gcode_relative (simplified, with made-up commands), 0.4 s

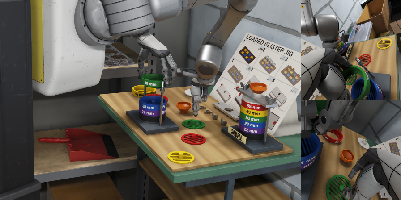R 624 -40 69, 0 0 -100, 74 67 0, 14, tips 15 30 134, 17 72 135, 7 47 80, -11 44 71. L 512 60 178, 1 0 -100, -32 95 0, 88, tips 10 -1 134, 25 -105 137, 7 -105 136, -11 -102 131. Base. Camera -667 -1013 685, 69 63 -34, 69 -72 6

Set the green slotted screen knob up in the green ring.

T1 G91 G1 X-0.2 Y-0.2 Z0.4 A-0.1 B0.1 C0.5 S14.2
T2 G91 G1 X-1.0 Y0.1 Z-42.4 A-0.1 B0.3 C0.0 S72.6
